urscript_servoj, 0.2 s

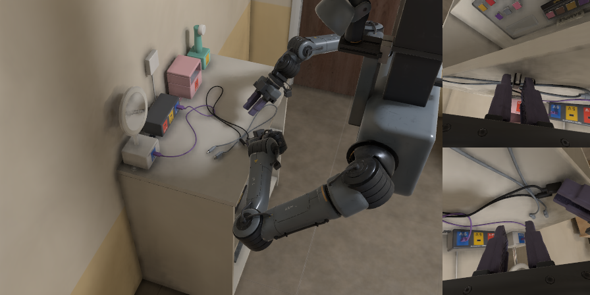R joints 32 70 -39 125 -47 -11 77, 484 -210 94, 50 54 -68, -74 67 0, 27. L joints 52 22 -79 111 -35 -53 85, 444 -118 23, 51 -54 -67, 72 69 0, 17. Torso joints 466. Base. Camera 103 1122 1345, 24 -65 -73, -94 -34 -1
servoj([0.5561, 1.2172, -0.6728, 2.1735, -0.8268, -0.1917, 1.3411]) # right
rq_move(183) # right
servoj([0.8993, 0.3788, -1.3875, 1.9428, -0.6071, -0.9205, 1.4904]) # left
rq_move(208) # left
set_torso([0.466])
set_base([0.000, 0.000, 0.0000])

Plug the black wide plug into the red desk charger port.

servoj([0.8981, 0.3798, -1.3948, 1.9397, -0.5903, -0.9181, 1.4786]) # left
